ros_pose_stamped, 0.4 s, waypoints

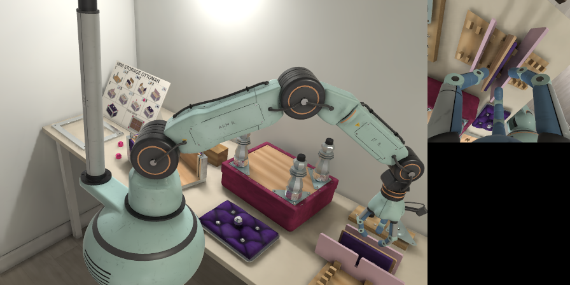R 407 -482 161, 0 0 -100, -100 4 0, 40, tips 0 -28 147, 24 14 147, -24 14 147. Base. Camera -518 -605 903, 66 55 -51, 66 -75 6
pose: {position: {x: 0.4066, y: -0.4819, z: 0.1610}, orientation: {x: -0.693, y: 0.721, z: 0.002, w: 0.001}}
gripper: {position: 0.0403}
thumb: {thumb_x: 0.0000, thumb_y: -0.0284, thumb_z: 0.1469}
index: {index_x: 0.0241, index_y: 0.0140, index_z: 0.1468}
middle: {middle_x: -0.0244, middle_y: 0.0141, middle_z: 0.1468}
base: {forward: 0.0000, left: 0.0000, turn_left: 0.000}

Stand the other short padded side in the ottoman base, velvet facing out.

pose: {position: {x: 0.4066, y: -0.4808, z: 0.1019}, orientation: {x: -0.693, y: 0.721, z: -0.003, w: -0.004}}
gripper: {position: 0.0405}
thumb: {thumb_x: 0.0000, thumb_y: -0.0284, thumb_z: 0.1472}
index: {index_x: 0.0240, index_y: 0.0140, index_z: 0.1469}
middle: {middle_x: -0.0247, middle_y: 0.0145, middle_z: 0.1469}
base: {forward: -0.0001, left: 0.0001, turn_left: 0.000}
